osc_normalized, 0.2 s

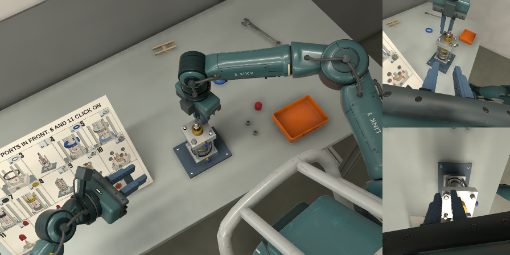R 516 -35 153, 1 1 -100, -96 -27 -1, 18. L 422 180 223, 30 -83 -47, -94 -34 0, 28. Base. Camera 43 138 1019, 46 -14 -88, -47 -88 -11

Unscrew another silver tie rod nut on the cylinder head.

[0.000, 0.000, 0.000, -0.001, -0.004, -0.005, 1.00, 0.000, 0.000, 0.000, 0.000, 0.000, 0.000, 0.49, 0.000, 0.000, 0.000]
